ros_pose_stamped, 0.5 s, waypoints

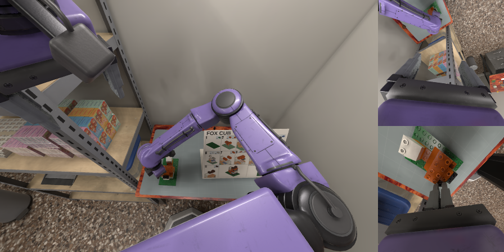R 376 43 103, 1 0 -100, -92 -38 0, 8. L 326 78 621, 26 14 -95, -45 89 1, 94. Base. Camera 120 -26 757, 59 -21 -78, -34 -94 0
right_pose: {position: {x: 0.3763, y: 0.0432, z: 0.1030}, orientation: {x: -0.831, y: 0.557, z: -0.002, w: 0.001}}
right_gripper: {position: 0.0080}
left_pose: {position: {x: 0.3262, y: 0.0784, z: 0.6206}, orientation: {x: -0.230, y: 0.962, z: 0.040, w: 0.145}}
left_gripper: {position: 0.0940}
base: {forward: 0.0000, left: 0.0000, turn_left: 0.000}

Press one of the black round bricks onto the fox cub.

right_pose: {position: {x: 0.3764, y: 0.0433, z: 0.1027}, orientation: {x: -0.831, y: 0.557, z: -0.003, w: 0.001}}
right_gripper: {position: 0.0230}
left_pose: {position: {x: 0.3278, y: 0.0790, z: 0.6202}, orientation: {x: -0.230, y: 0.962, z: 0.040, w: 0.144}}
base: {forward: -0.0001, left: 0.0000, turn_left: 0.000}
